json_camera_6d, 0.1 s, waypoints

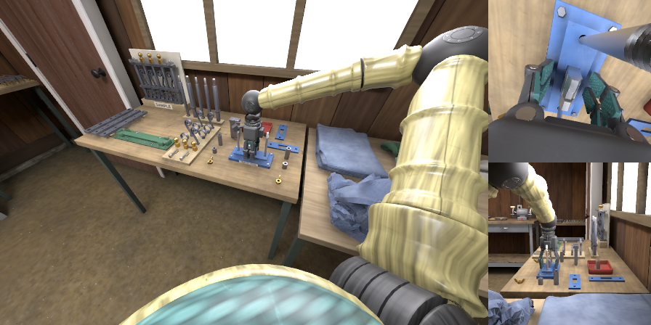R 34 -51 758, 0 74 67, 32 -64 70, 64. Base. Head -21 42. Camera 514, 0 -74 -67
{"arm": {"position": [0.034, -0.051, 0.758], "rotation": [-0.947, -0.216, 0.238, 0.322, -0.638, 0.699], "gripper": 0.064}, "base": [0.000, 0.000, 0.000], "head": [-0.375, 0.739]}

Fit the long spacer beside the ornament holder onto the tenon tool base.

{"arm": {"position": [0.033, -0.074, 0.737], "rotation": [-0.947, -0.215, 0.241, 0.323, -0.640, 0.698], "gripper": 0.064}, "base": [0.000, 0.000, 0.000], "head": [-0.374, 0.739]}
